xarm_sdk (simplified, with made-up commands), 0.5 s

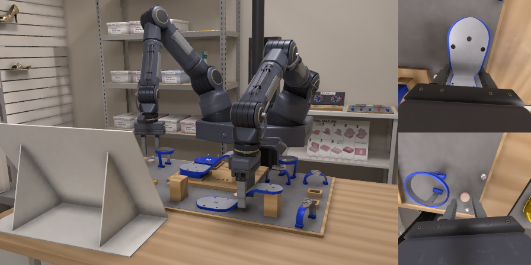R 377 -308 830, 0 0 -100, 30 -95 0, 37. L 660 155 823, 0 0 -100, 100 0 0, 67. Base. Camera 1524 409 1199, -89 -40 -22, -40 91 -2
right.set_servo_cartesian([376.9, -308.3, 829.8, 180.0, 0.2, 17.3])
right.set_gripper_position(288)
left.set_servo_cartesian([659.8, 155.3, 823.1, 179.9, 0.1, 90.0])
left.set_gripper_position(521)
base.move(0.0, 0.0, 0.0)

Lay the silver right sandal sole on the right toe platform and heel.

left.set_servo_cartesian([659.3, 154.7, 825.1, 179.8, 0.1, 90.0])
left.set_gripper_position(320)
base.move(0.1, -0.2, 0.0)
